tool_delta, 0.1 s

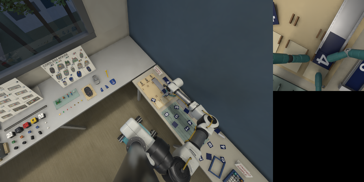R 324 1135 393, -6 100 -1, 82 6 57, 41, tips 0 -27 168, 23 13 168, -23 13 168. Base. Camera 1144, 0 93 36, 100 0 0

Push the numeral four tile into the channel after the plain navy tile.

R500500500500500500505t500498500i502501500m498501500 B500500500
